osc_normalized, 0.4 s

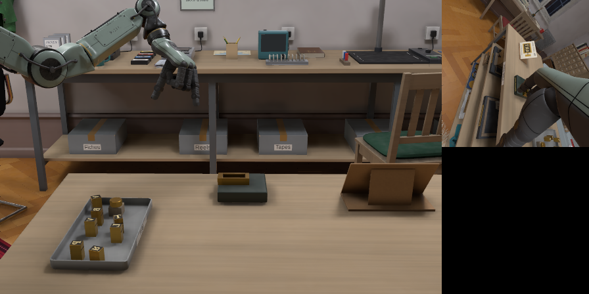R 651 346 184, -14 -24 -96, 89 -45 -2, 83, tips 19 -13 147, 20 125 148, 8 53 89, -13 49 80. Base. Camera 825 -1101 550, -3 94 -33, 100 3 -1

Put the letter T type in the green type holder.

[0.010, -0.348, 0.056, -0.148, 0.033, 0.213, -0.44, 0.000, 0.000, 0.000, 0.000, 0.000, 0.000, 0.000, 0.000, 0.000, 0.000, 0.000, 0.000, 0.000, 0.000, 0.000]
